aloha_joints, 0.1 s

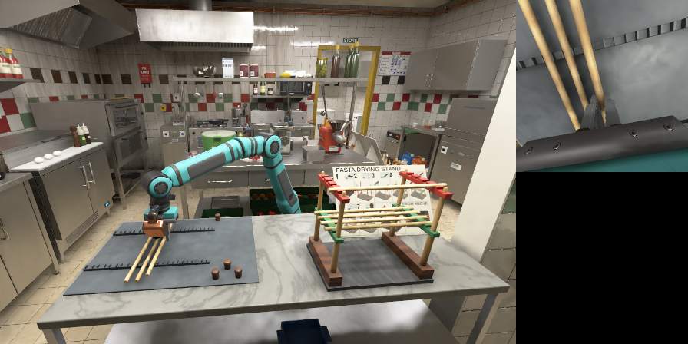R joints 72 20 80 0 80 -53, 301 -758 42, 0 0 -100, 34 94 0, 11. Base. Camera 1146 -753 589, -85 40 -34, 42 91 0
[1.264, 0.346, 1.405, -0.001, 1.390, -0.917, 0.10, 0.000, 0.000, 0.000]

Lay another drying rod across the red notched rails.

[1.231, 0.304, 1.372, -0.002, 1.465, -0.973, 0.05, 0.000, 0.000, 0.000]
